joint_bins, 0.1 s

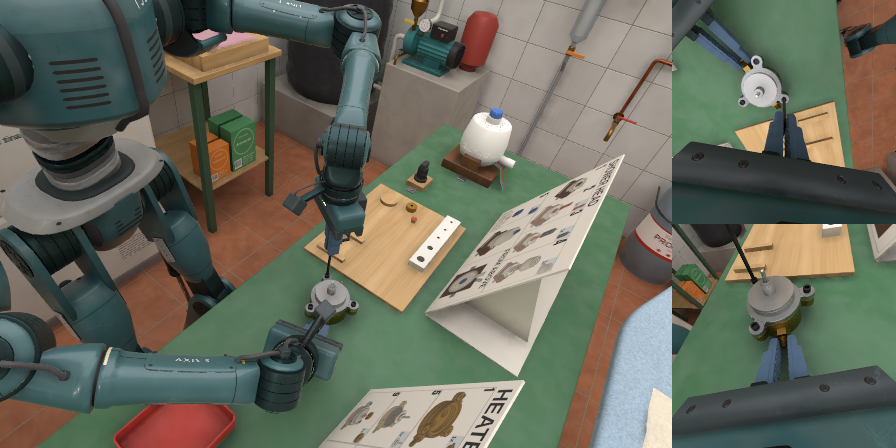R joints 48 23 -67 62 -71 59 -84, 496 -10 18, -10 79 -60, 99 13 0, 11. L joints 87 28 -100 96 -95 79 -62, 458 90 126, 1 1 -100, -75 66 0, 4. Torso joints 458. Base. Camera 640 -383 652, -26 68 -68, 88 46 12

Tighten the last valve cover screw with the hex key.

128 128 128 128 128 128 128 0 128 128 128 129 128 128 83 0 128 128 128 128
